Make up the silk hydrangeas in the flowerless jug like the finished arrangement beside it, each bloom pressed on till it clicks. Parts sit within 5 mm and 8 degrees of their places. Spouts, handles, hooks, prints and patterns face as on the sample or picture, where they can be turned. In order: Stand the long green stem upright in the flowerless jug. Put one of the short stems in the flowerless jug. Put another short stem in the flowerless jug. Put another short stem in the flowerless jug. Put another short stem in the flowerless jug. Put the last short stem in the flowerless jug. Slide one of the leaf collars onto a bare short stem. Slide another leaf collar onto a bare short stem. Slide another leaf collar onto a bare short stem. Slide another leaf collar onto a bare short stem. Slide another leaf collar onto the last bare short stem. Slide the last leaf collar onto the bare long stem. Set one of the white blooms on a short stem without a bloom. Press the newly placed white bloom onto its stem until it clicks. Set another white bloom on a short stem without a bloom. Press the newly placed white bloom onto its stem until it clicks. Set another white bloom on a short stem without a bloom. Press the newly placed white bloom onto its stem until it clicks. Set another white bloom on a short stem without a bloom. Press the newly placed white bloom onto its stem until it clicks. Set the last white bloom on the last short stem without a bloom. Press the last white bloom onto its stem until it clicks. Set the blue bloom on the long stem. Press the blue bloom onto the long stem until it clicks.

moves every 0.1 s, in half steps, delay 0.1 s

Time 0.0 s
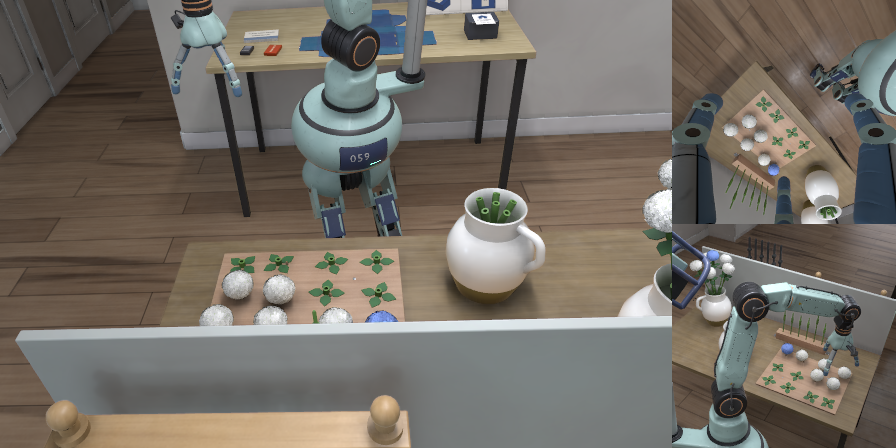C539 R424632538501600500595499531142t500418647i571541647m429541647e490554591

hold
R500494500
R500480498e500480500
R500468498e498462502
R500466496e498454502
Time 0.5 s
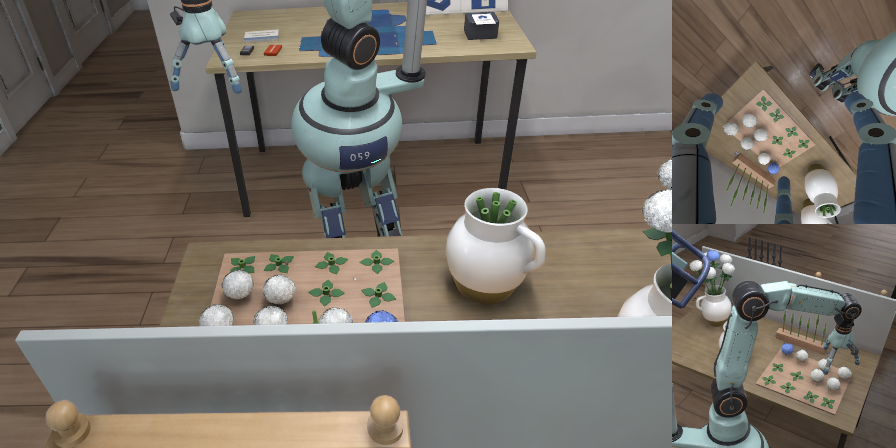C539 R424627538501600499595500531142t500418647i571541647m429541647e490550591

R500482498e498470500
R500494504
R499500506
hold
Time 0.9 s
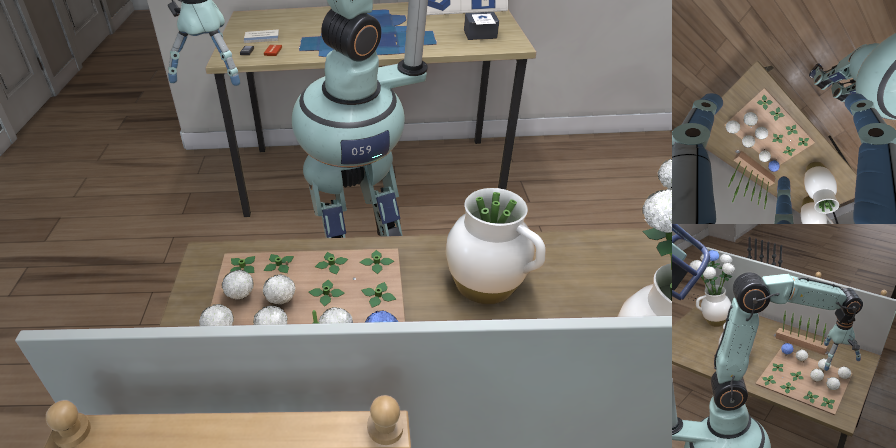C539 R424625538501600500595499531142t500418647i571541647m429541647e490546591

hold
hold
B502500500
B511501499
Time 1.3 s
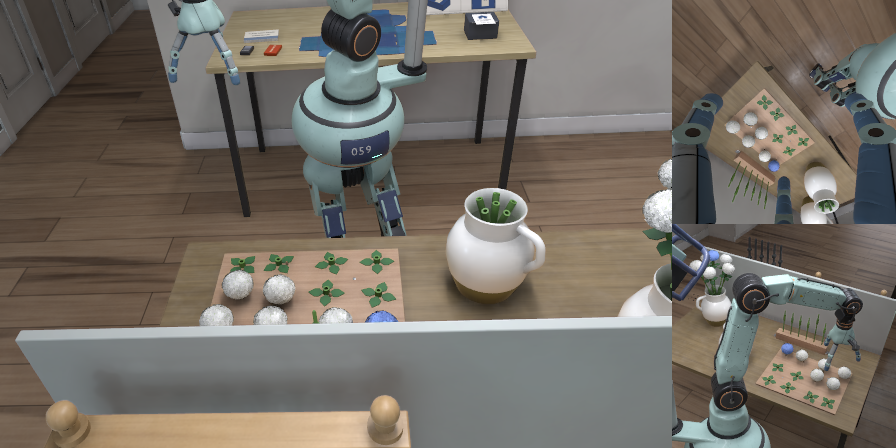C539 R424625538501600500595499531142t500418647i571541647m429541647e490546591

B525501497
B540502496
B551503495
B557503494
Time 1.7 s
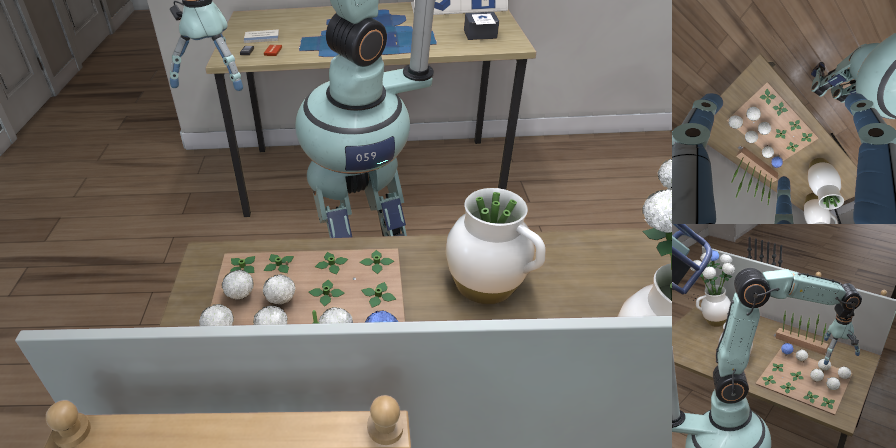C539 R429625525501600500595499530142t500418647i571541647m429541647e496546577

B560503494
B558503494
B552502495
B542502496
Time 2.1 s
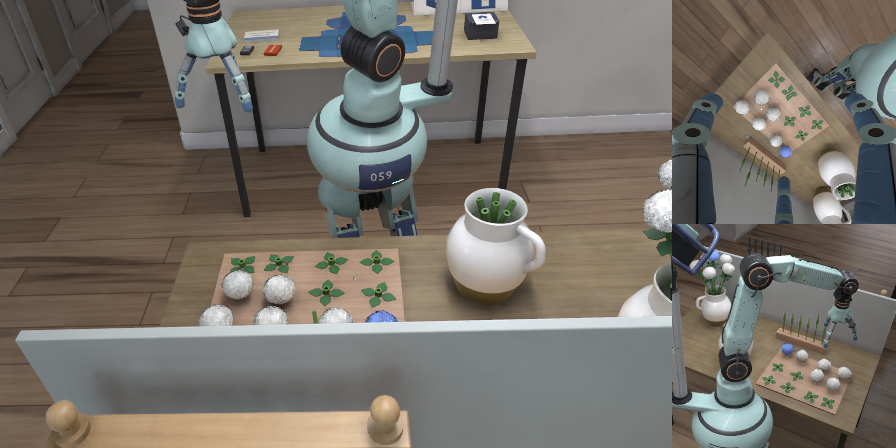C539 R436625502501600500596499529142t500418647i571541647m429541647e504546554

B530502497
B515501498
hold
hold
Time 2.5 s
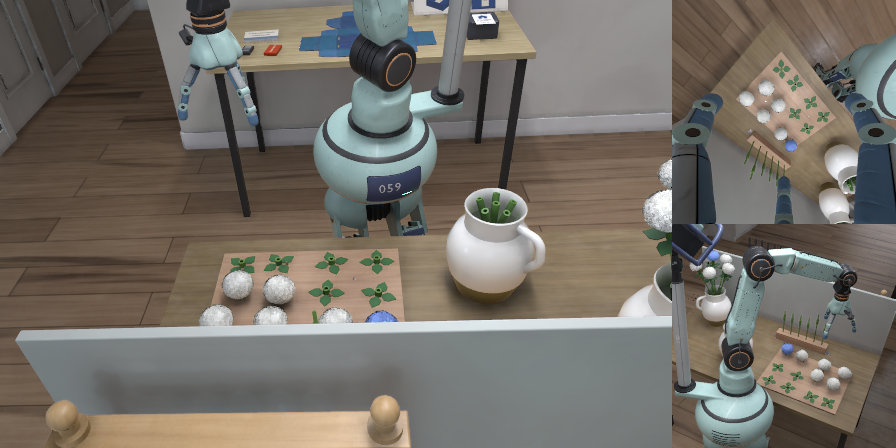C539 R439625495500600500596499528142t500418647i571541647m429541647e507546546

hold
hold
hold
hold
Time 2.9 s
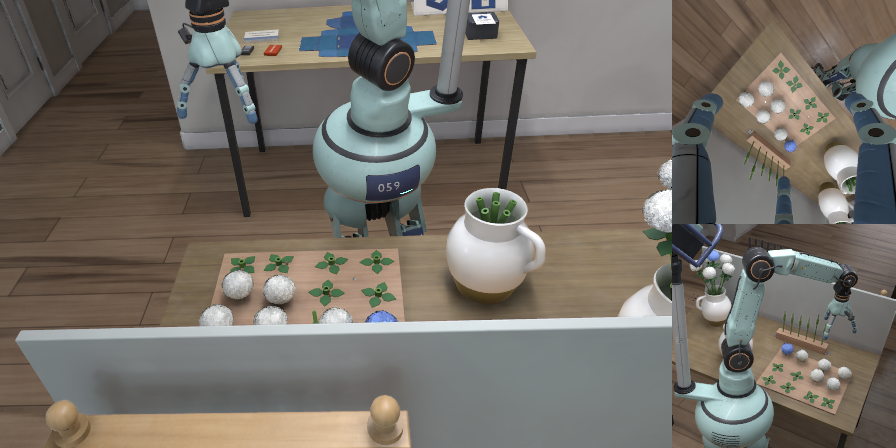C539 R438625495501600500596499528142t500418647i571541647m429541647e506546546

hold
R505504491t500501500i499499500m501499500
R511510477t500508503i490494504m510494504
R514514467t500504500i497498500m503498500
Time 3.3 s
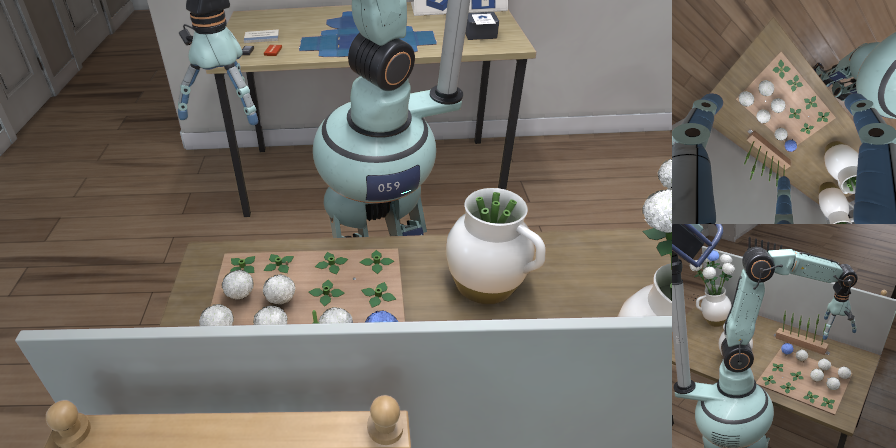C539 R439626493501600500596499528142t500420647i569540647m431540647e506546545

R516516466t500511503i485492504m515492504
R518516464t500500498i501501498m499501498
R518516462t500501499i500500498m500500498
R518518462t500499498i503502497m497502497
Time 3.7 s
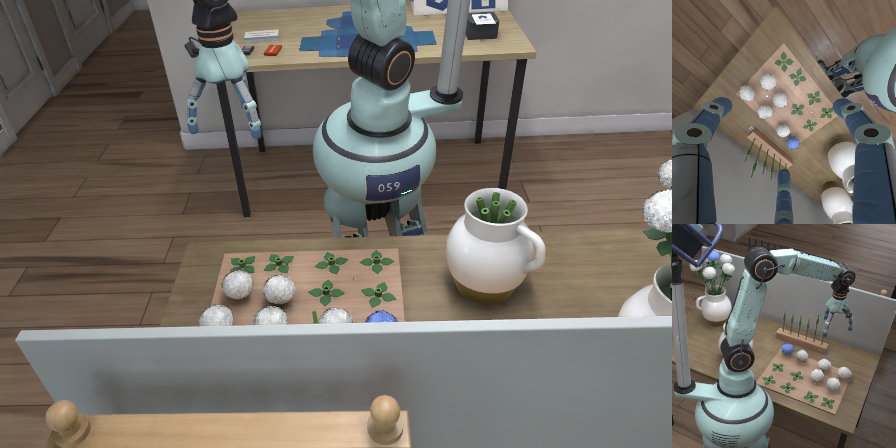C539 R443630485501600500596499528130t500426648i563536648m437536648e505547542

R518518462t500503499i500500498m500500498
R518516462t500504499i497498499m503498499
R518516464t500509501i489494502m511494502
R518516462t500523502i471483502m529483502
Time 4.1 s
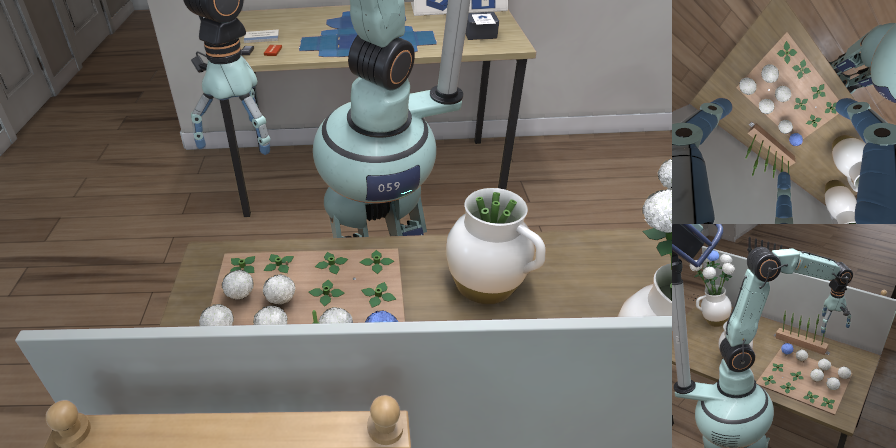C539 R447633477501600500596499528123t500430647i560535647m440535647e504548538

R518518462t500503500i496498500m504498500
R516518464
R516516462t500492499i509505498m491505498
R518516462t500499499
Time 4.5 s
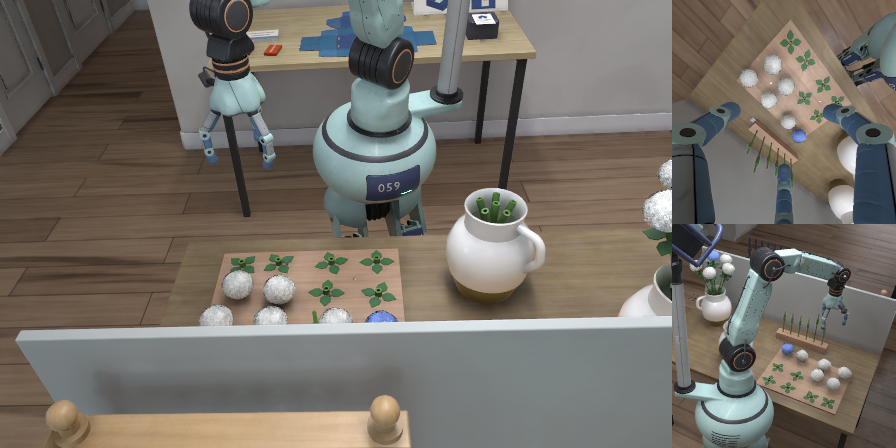C539 R451637469500600500596499528110t500435647i553531647m447531647e503550534

R518518462t500502499i498499499m502499499
R518518462t500506499
R516516464t500512500i487493500m513493500
R518516464498498500500t500526498i471483496m529483496
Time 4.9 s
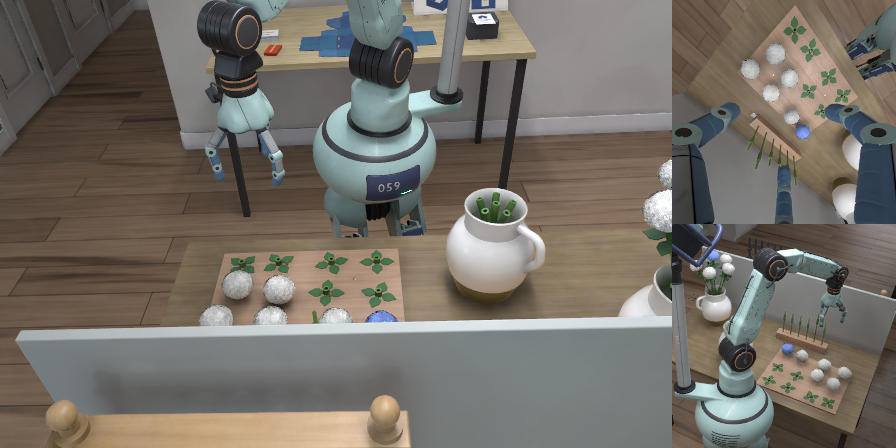C539 R455641460500600500596499528100t500441646i550529647m450529647e502553529

R518518462t500502500i496498500m504498500
R518516462t500496500
R518516462500500500500t500494501i511506501m489506501
R518518462
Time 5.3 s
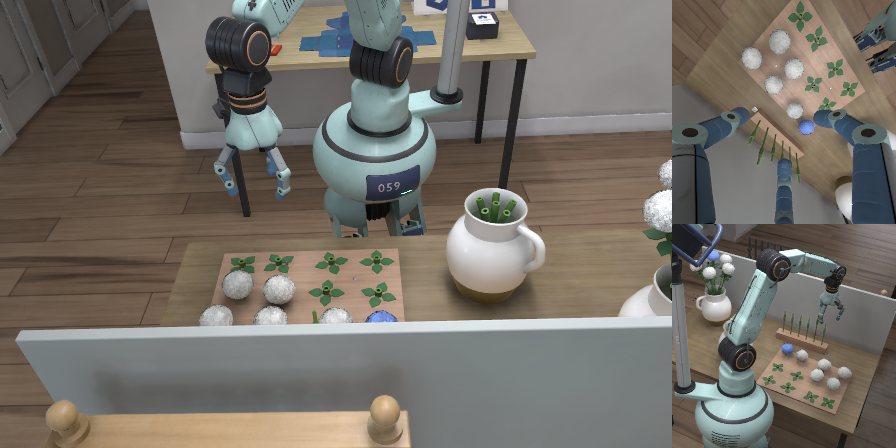C539 R459645452500600500596500529087t500446647i543525647m457525647e501556523

R518518464t500504500i498499500m502499500
R518516462t500501500i499499500m501499500
R518518462t500509499i488493498m512493498
R516518462t500505500i496498500m504498500
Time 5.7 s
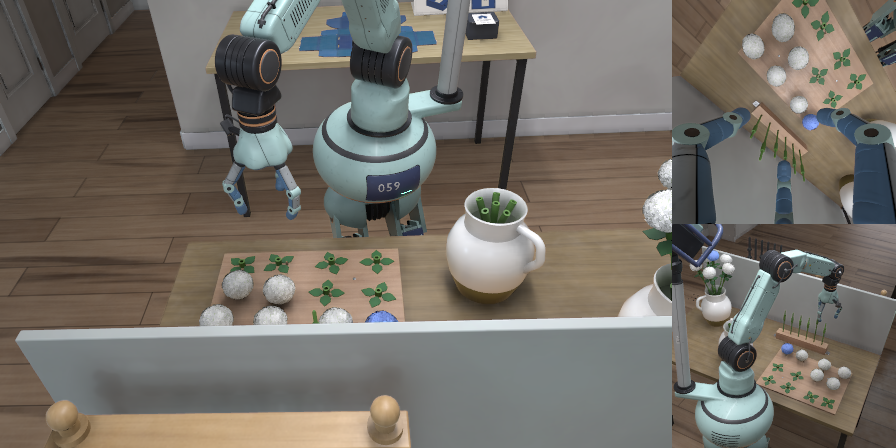C539 R463648444500600500596500529081t500450647i541524646m459524646e500559518

R518518462t500505500i496497500m504497500
R518516464t500502500i497498500m503498500
R518516464t500511498i486492497m514492497
R518516464t500502500i499499500m501499500
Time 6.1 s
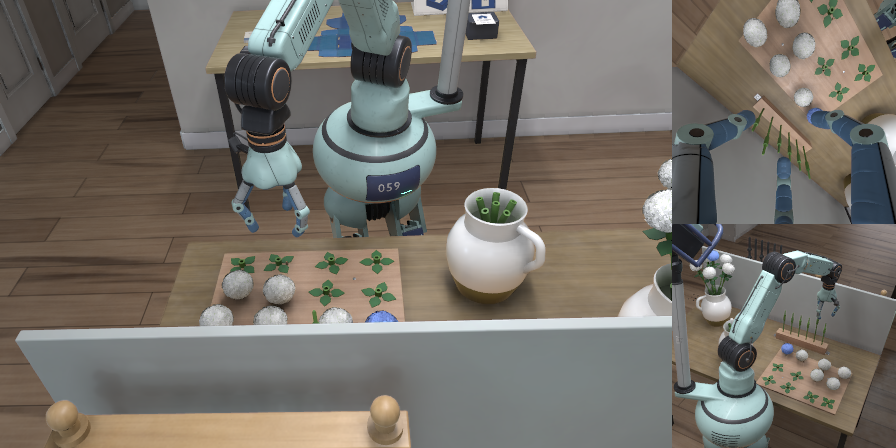C539 R467652436500600500596500529064t500457646i534519646m466519646e500563511

R516518462t500513497i485492496m515492496
R516518462t500501501i503502502m497502502
R518518462t500509499i489494498m511494498
R518516462t500500502i504502502m496502502
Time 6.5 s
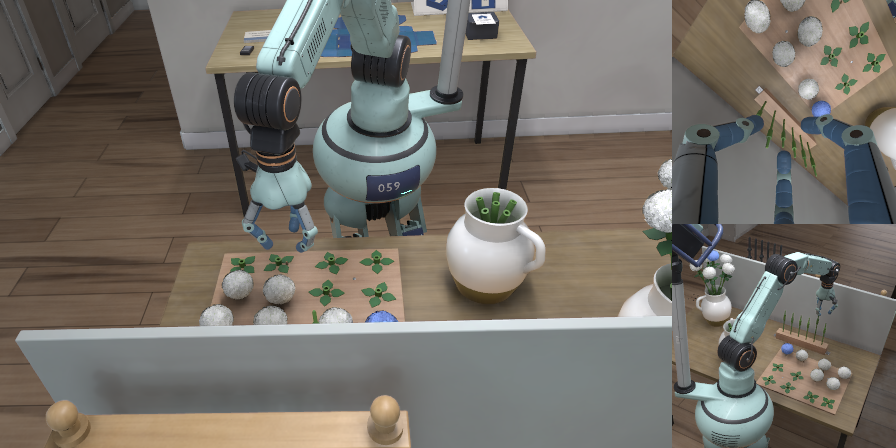C539 R471656427500600500596500529050t500465646i528516645m472516645e500569505

R518516462t500508498i489494497m511494497
R518518464t500501501i503502502m497502502
R518518464t500507499i491495498m509495498
R518518462t500501502i503502502m497502502
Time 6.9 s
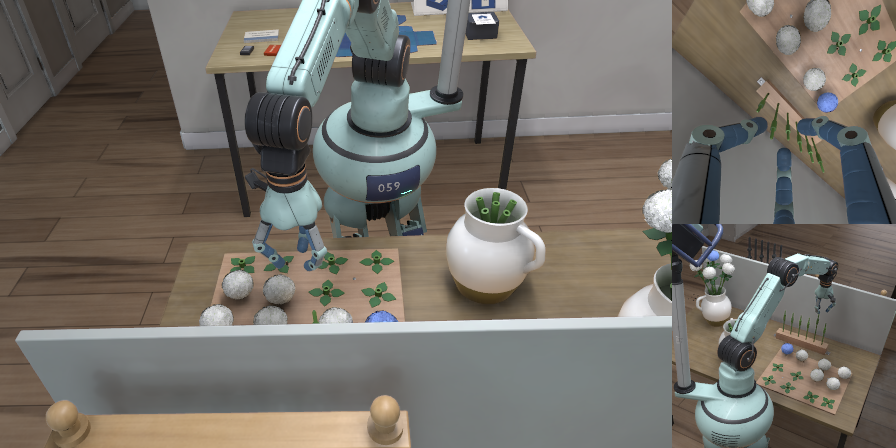C539 R475660419500600500596500529040t500470646i524514645m476514645e501575499

R518518462t500507498i490494497m510494497
R518518462500498502500t500501501i502501502m498501502
R518518464t500508498i490494497m510494497
R516528464498500500500t500501502i502501502m498501502
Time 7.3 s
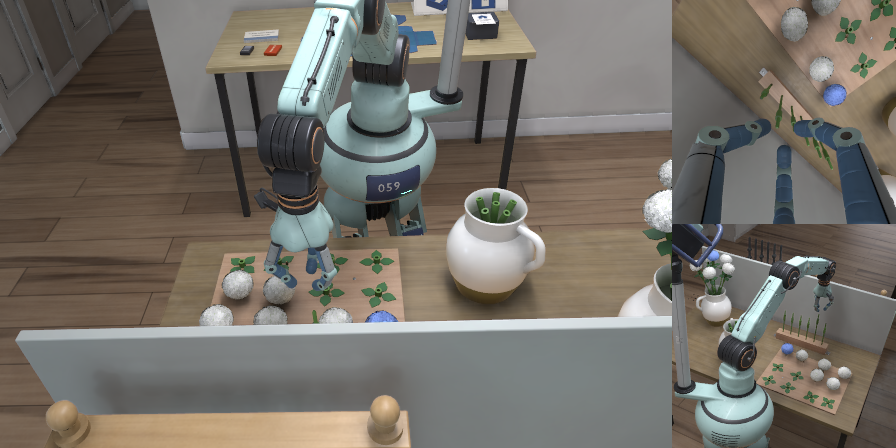C539 R479664411499600501595500530030t500475646i519511645m481511645e501582493

R516536468t500509497i487493495m513493495
R508536479t500498501i504502502m496502502
R503532490t500498501
R500518500
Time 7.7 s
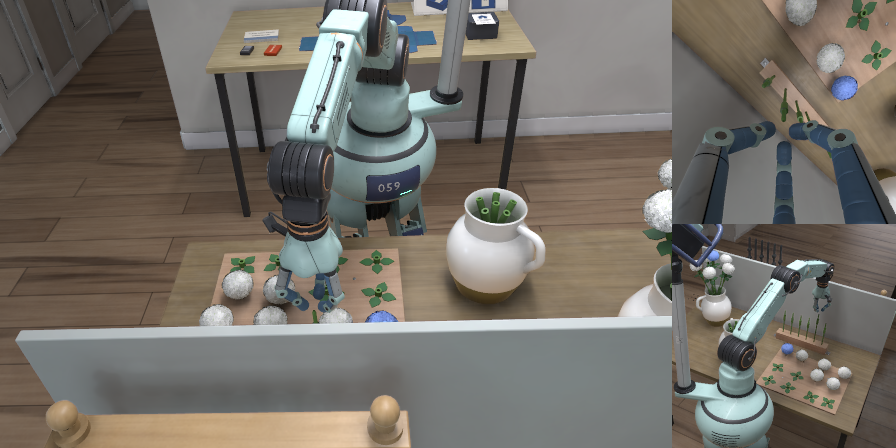C539 R482671406500600500596500529024t500478646i517510645m483510645e501589488

hold
R500500500
hold
hold
R500504502
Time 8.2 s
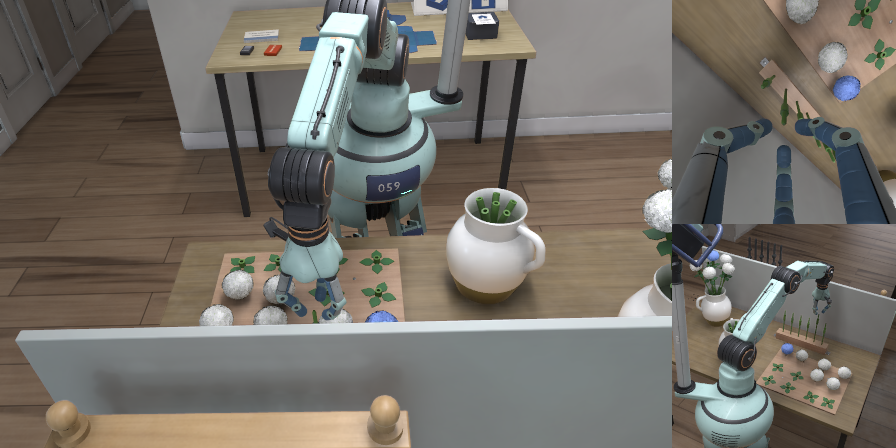C539 R482672406500600500596500529031t500476647i520512646m480512646e501589488

R498512502502500498500t500501500i499500500m501500500
R496522502i500500501
R494534503502500498500i499500500
R496542504t500505498i494496497m506496497
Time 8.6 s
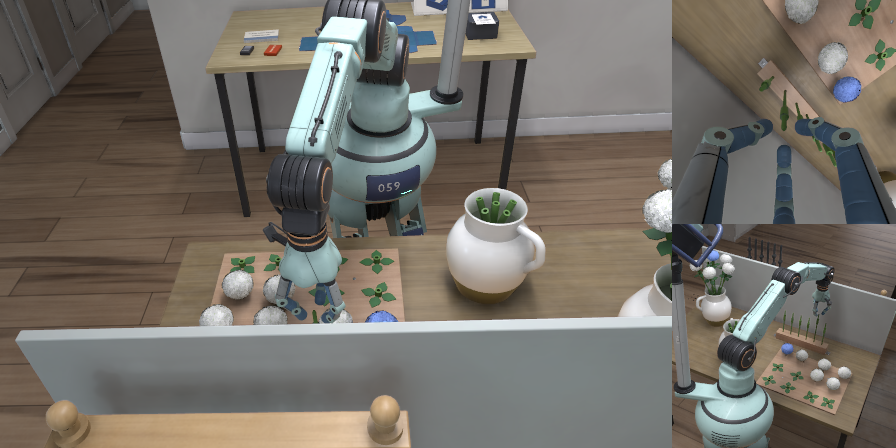C539 R481677407501600501596499529030t500477647i520512647m481512646e501591487

R498544502500500498500t500501500i499499500m500499500
R500544502t500506498i492495497m507496497
R500540502t500511496i487492494m513493494
R502526500t500499500i500500501m499501501
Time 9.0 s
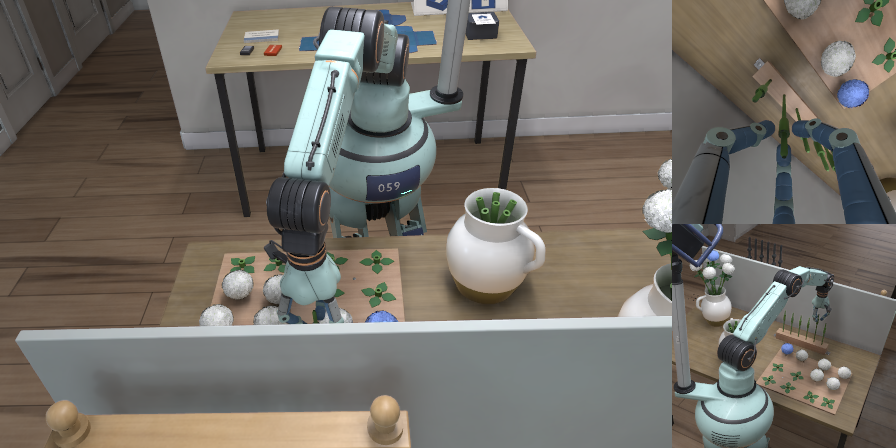C539 R481686407502600502596498529015t500483645i512507644m487508644e500594486

R500516500t500496502i506504503
R500510500t500493503i509506504m491505504
Ri505503502m495503502
Rt500504500i496498500m502498501
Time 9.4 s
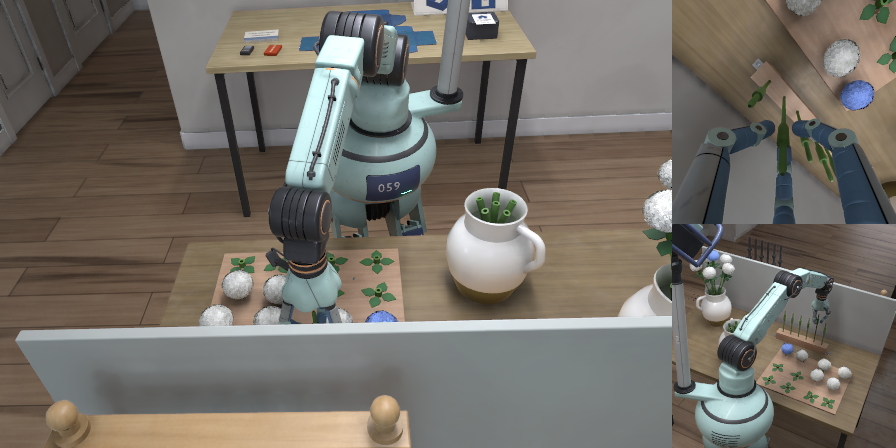C539 R481688407502600501596498529027t500479647i518511647m482511646e500595485

Ri496497500m504498500
Rt500505500i495497500m504497500
Rt500505500i495497500m505497500
Rt500504500i495497500
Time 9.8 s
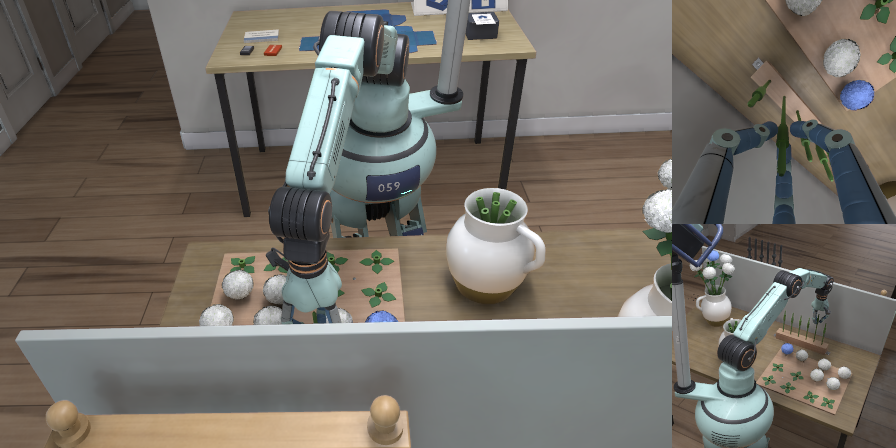C539 R481688407502600501596498529016t500484647i513508647m486508647e500595485

Rt500505500i495497500m505497500
Rt500501500i498499499m502499499
Rt500508496i489493493m511494494
Rt500516491i479488485m520489486
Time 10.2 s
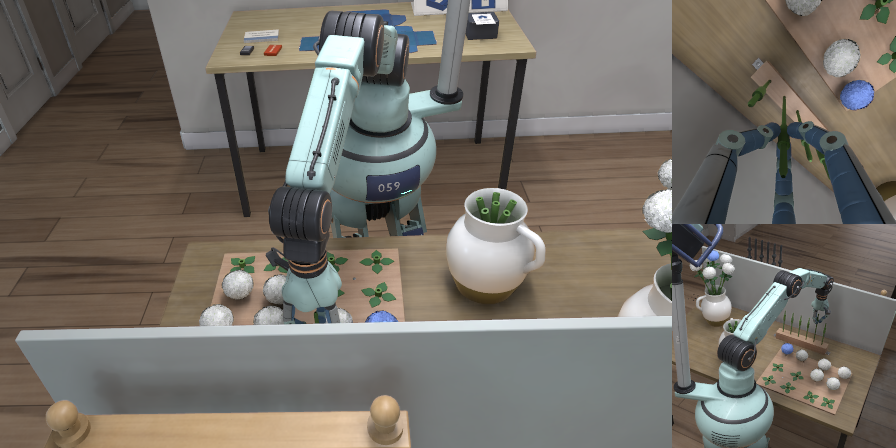C539 R481688407502600501596498529010t500487647i511506647m488507647e500595485

Rt500517490i478487484m521488485
Ri479488485
hold
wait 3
R500494500
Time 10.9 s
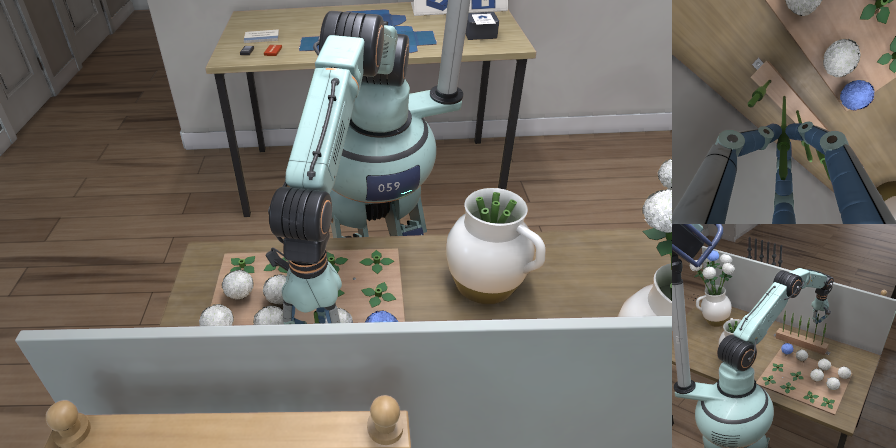C539 R481688407502600501596498529008t500488646i510505646m489506646e500595485

R500486500
R500472500
R498460500
R498450500
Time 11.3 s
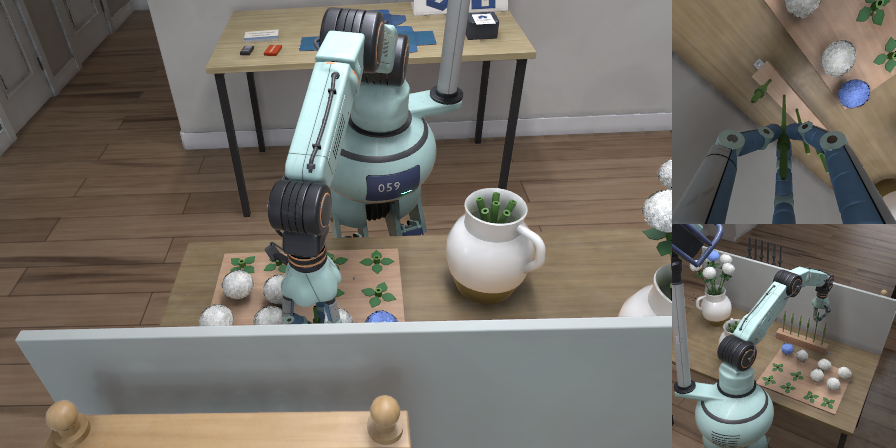C539 R481682407502600501596498529008t500488646i510505646m489506646e500593486

R500448500
R500450500
R498456498
R500468500
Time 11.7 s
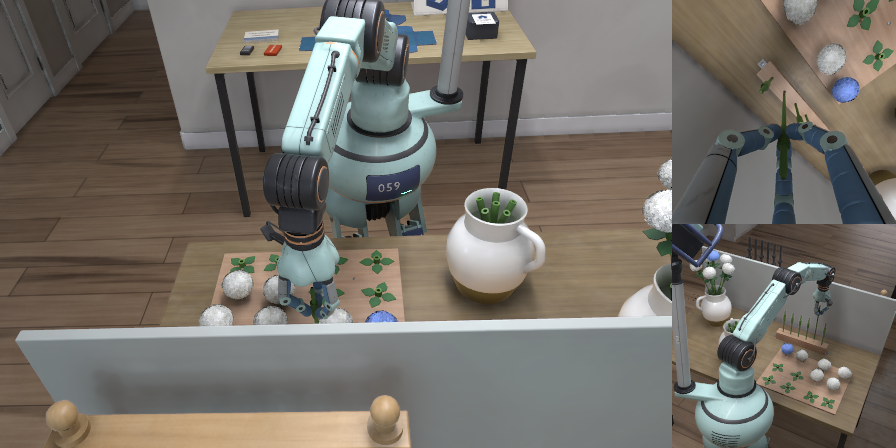C539 R481672407502600501596498529008t500488646i510505646m489506646e500590488

R500482500
R500492500
hold
hold
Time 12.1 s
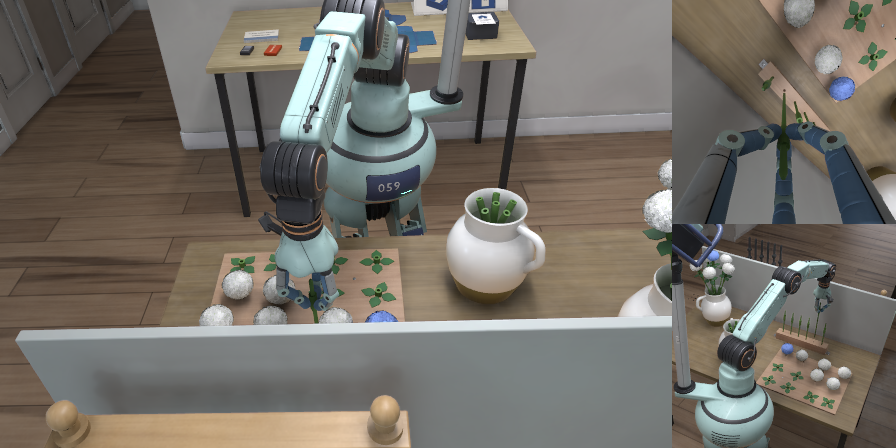C539 R480669407502600501596498529008t500488646i510505646m489506646e500589489

R509494505
R521486514
R539472527
R556462541
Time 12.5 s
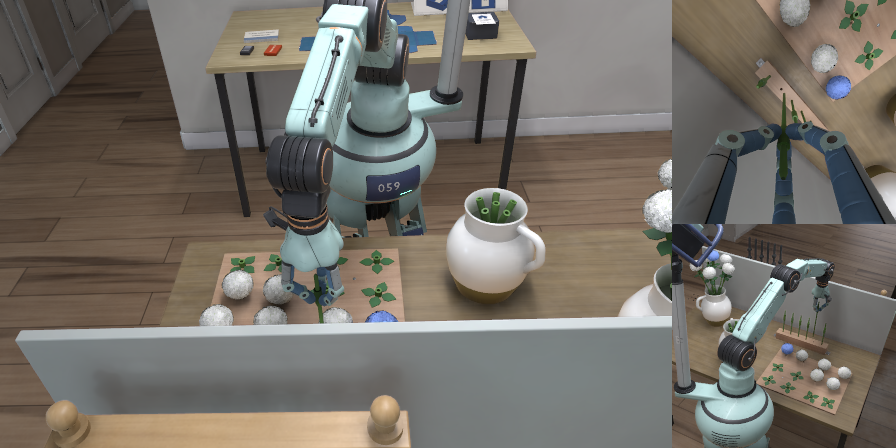C539 R485666410502600501596498529008t500488646i510505646m489506646e503583492

R569454548t500517490i478488484m521487485
R575450553
R578448555500500500500t500519488i475487481m524486482
R578448557t500521486i473485478m526484479
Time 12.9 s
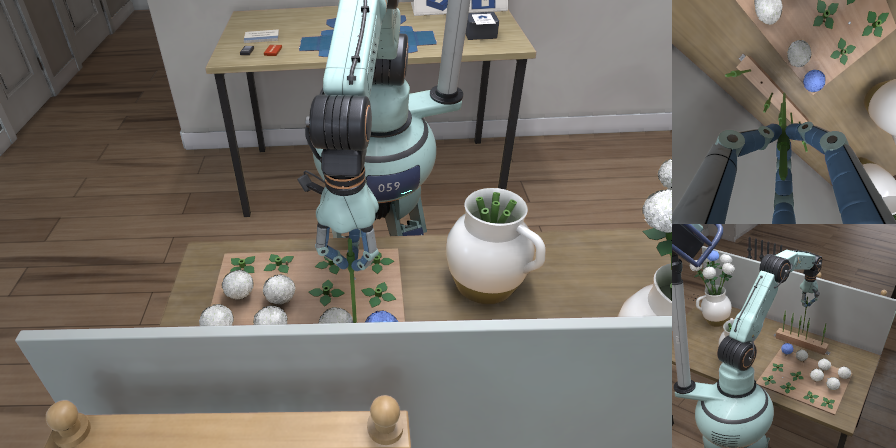C539 R500656421501600501596499529007t500489646i510506646m489506646e512568503

R578448555t500522485i472484477m528483477
R577448553502500500500t500522486
R577450553
R578452555
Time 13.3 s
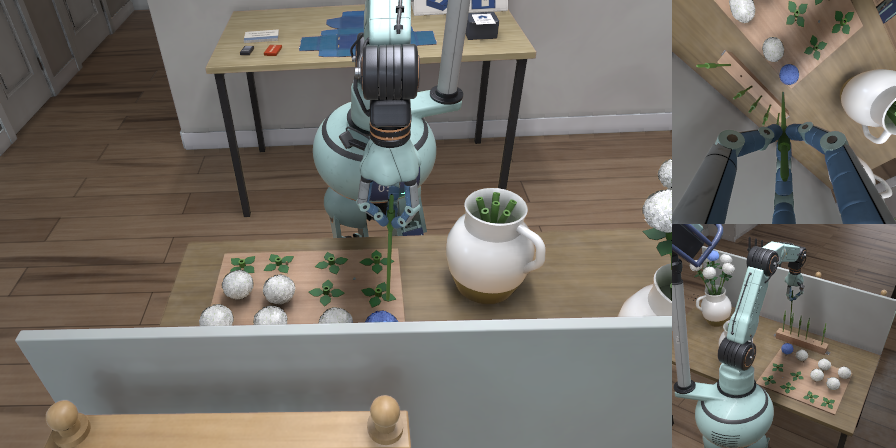C539 R517645434501600501596499529007t500489645i509506646m489506646e519558517

R580456557500500500500
R580458557
R582460558
R584464558
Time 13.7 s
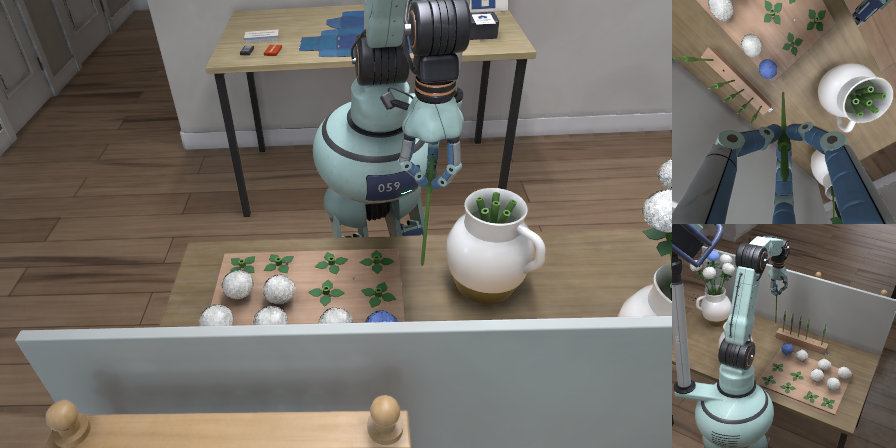C539 R535635446500600500596500529007t500489645i509506646m489506646e524551530

R584468558
R584470560
R586474560
R586478560500500500500
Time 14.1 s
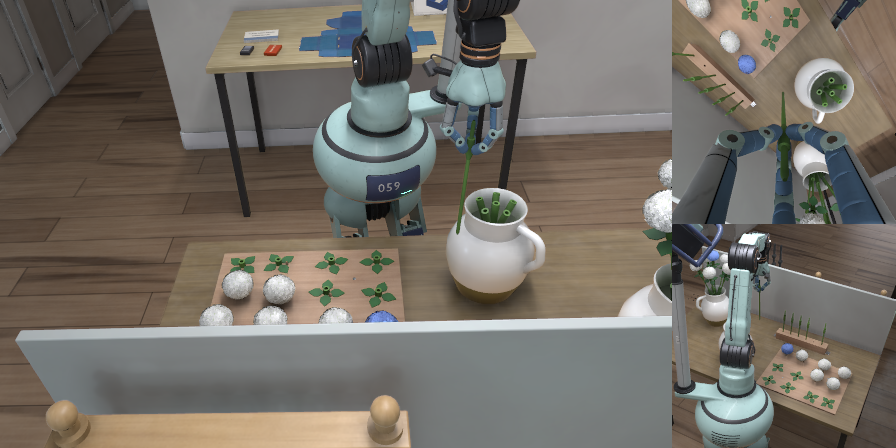C539 R553629460500600500596500529007t500489645i509506646m489506646e526548540

R586478560
R586480560
R580488555
R567498548
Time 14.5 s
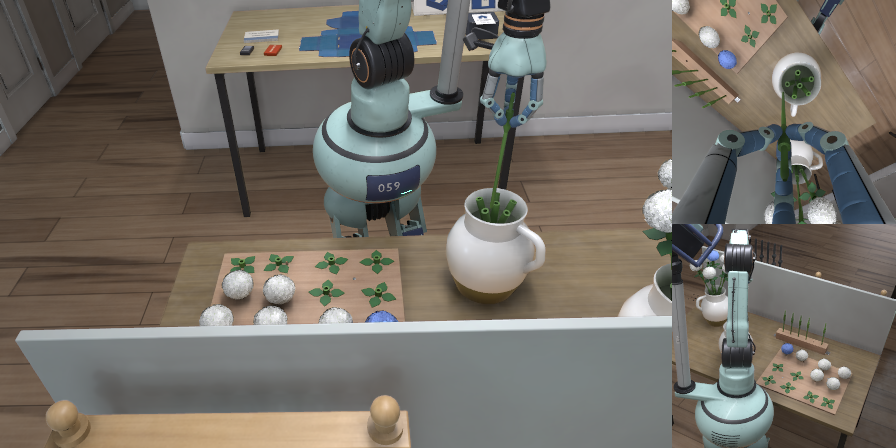C539 R571625473499600500596501529007t500489645i509506646m489506646e527546546

R541512529
R515522510t500519488i474486480m526485480
R502516500t500517490i477488483m523486483
Rt500514492i480489486m520488486
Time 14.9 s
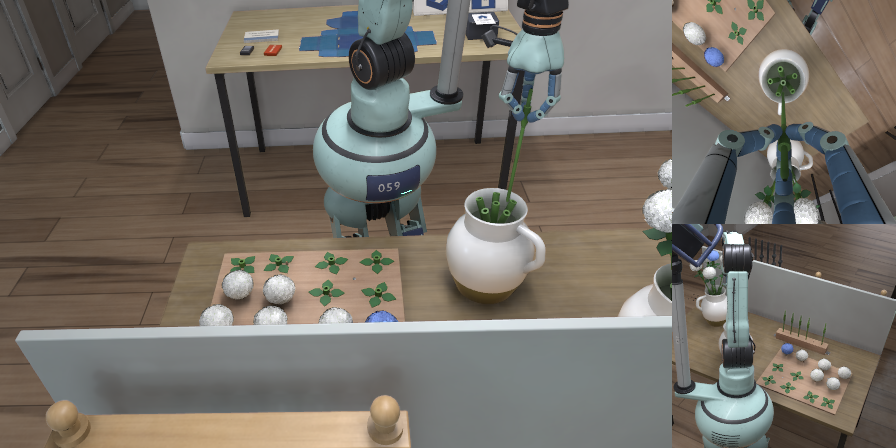C539 R576628477499600500596501529007t500489645i509506646m489506646e528546546

hold
hold
R500502500
R498502502
R494502503
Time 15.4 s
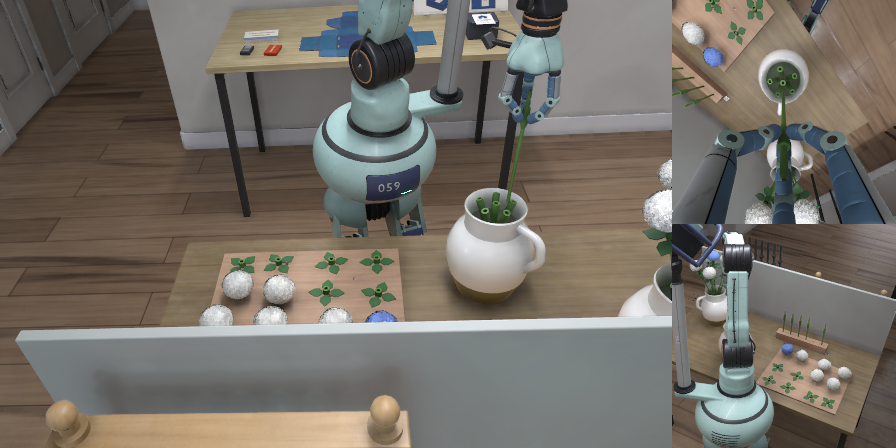C539 R576628477500600500596500529007t500488645i510506646m489506646e528546546

R491502505500500498500
R491502507
R491502507
R491504507
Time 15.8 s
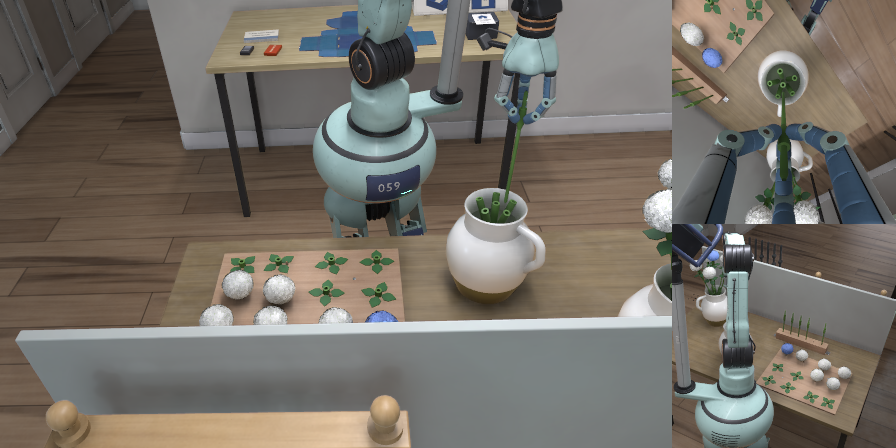C539 R574629478501600500596499529007t500488645i510506646m489506646e526546547

R491504507498500498500
R491504507
R491502505
R491502505
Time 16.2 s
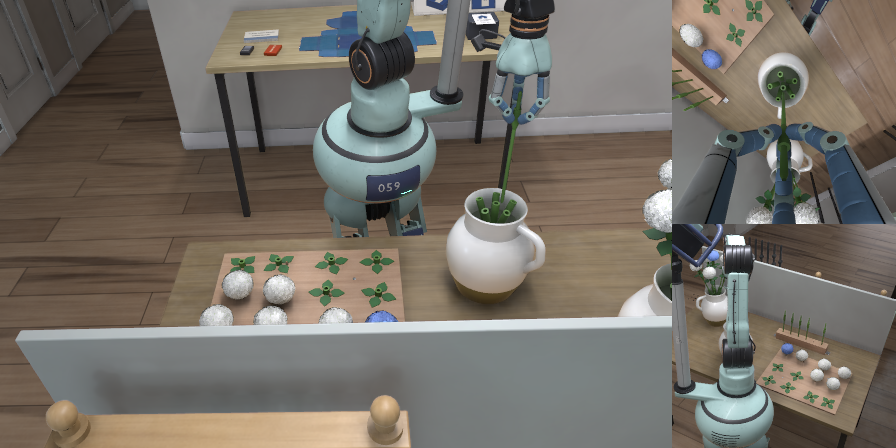C539 R572629479502600499596499529007t500488645i510506646m489506646e525545550

R491504507
R491504507500500498500
R494506503
R496508502
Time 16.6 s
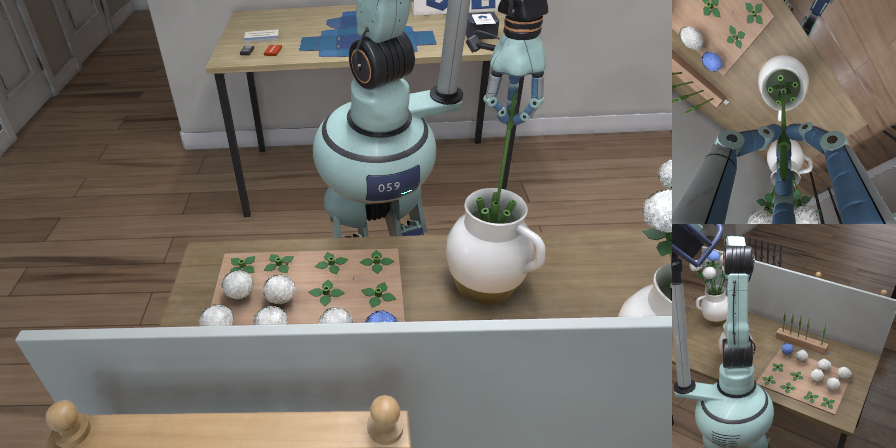C539 R571630481503600499596498529007t500488645i510506646m489506646e524545551

R500510502
R500510500
R500512500
R500512500
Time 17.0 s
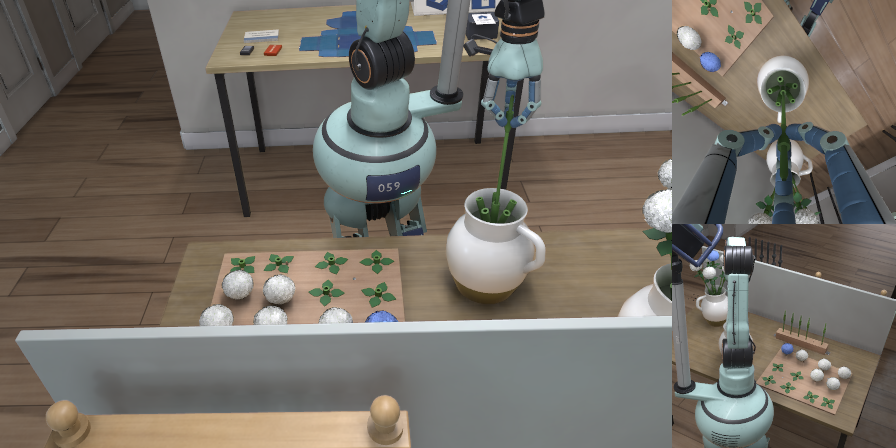C539 R570632481502600500596498529007t500488645i510506646m489506646e524545551

R500512500
R500510500
R500510500
R500510500
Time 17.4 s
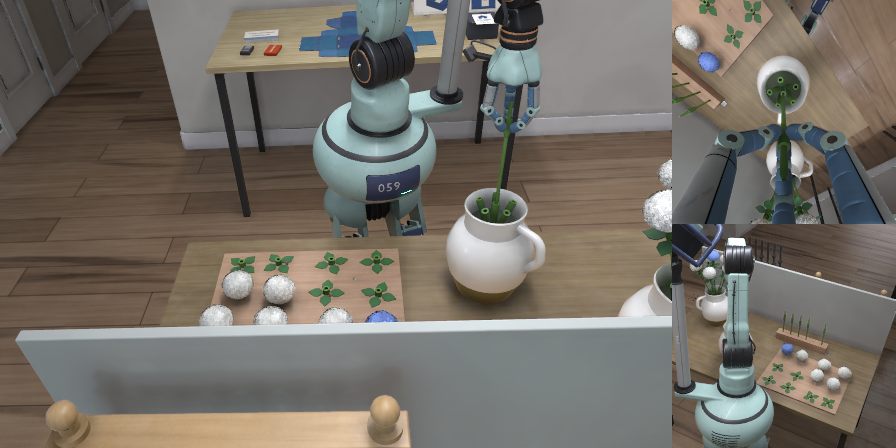C539 R570635481502600500596498529007t500488645i510506646m489506646e524545550

R500512500
R500512500
R500512500
R500512500
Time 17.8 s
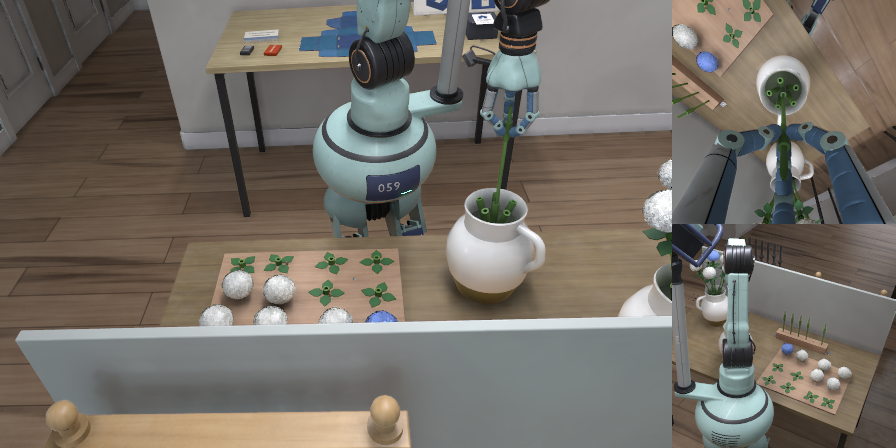C539 R570637481503600499596498529007t500488645i510506646m489506646e525545549

R500510500
R500510500
R500510500
R500510500
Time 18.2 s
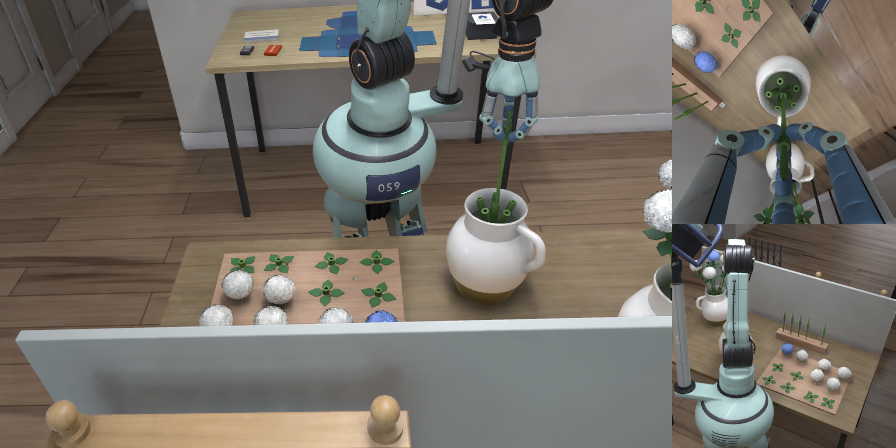C539 R570640481502600500596498529007t500488645i510506646m489506646e525545549

R500510500
R500512500
R500512500
R500512500
